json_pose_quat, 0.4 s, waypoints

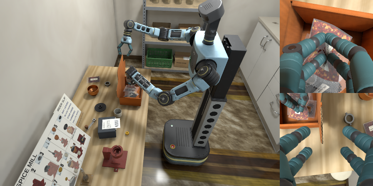R 608 -183 1062, 14 48 -87, 99 -6 12, 46, tips 19 -31 131, 19 31 131, -19 31 131, -19 -32 131. L 537 -55 890, 8 -54 -84, -99 -15 0, 0, tips 19 4 133, 19 -7 134, -19 -8 132, -19 9 134. Base. Camera 375 1048 1862, 6 -71 -70, -100 -9 0
{"right": {"position": [0.608, -0.183, 1.062], "rotation": [0.129, -0.694, -0.673, -0.223], "gripper": 0.046, "thumb": [0.019, -0.031, 0.131], "index": [0.019, 0.031, 0.131], "middle": [-0.019, 0.031, 0.131], "ring": [-0.019, -0.032, 0.131]}, "left": {"position": [0.537, -0.055, 0.890], "rotation": [0.185, 0.728, -0.625, 0.213], "gripper": 0.000, "thumb": [0.019, 0.004, 0.133], "index": [0.019, -0.007, 0.134], "middle": [-0.019, -0.008, 0.132], "ring": [-0.019, 0.009, 0.134]}, "base": [0.000, 0.000, 0.000]}

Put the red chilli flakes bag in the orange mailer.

{"right": {"gripper": 0.045}, "left": {"position": [0.537, -0.054, 0.859], "rotation": [0.184, 0.728, -0.624, 0.215], "thumb": [0.019, -0.009, 0.127], "index": [0.019, 0.012, 0.124], "middle": [-0.019, 0.009, 0.125], "ring": [-0.019, -0.011, 0.124]}, "base": [0.000, 0.000, -0.001]}
